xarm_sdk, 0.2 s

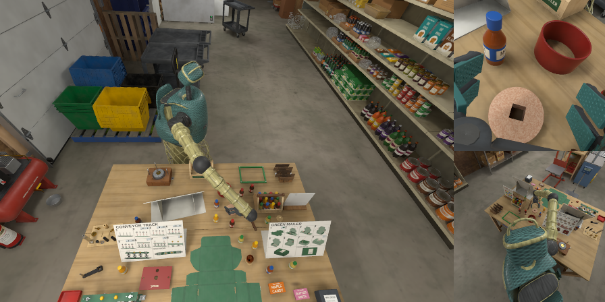R 728 -484 94, -74 30 -60, 38 93 0, 108. Base. Camera 941 -1158 1518, -26 61 -75, 89 45 6
arm.set_servo_cartesian([728.1, -483.6, 94.3, 180.0, -53.4, 157.9])
arm.set_gripper_position(822)
base.move(0.0, 0.0, 0.0)

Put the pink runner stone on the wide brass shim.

arm.set_servo_cartesian([728.1, -483.9, 75.7, 180.3, -53.0, 156.2])
base.move(0.1, 0.0, 0.0)
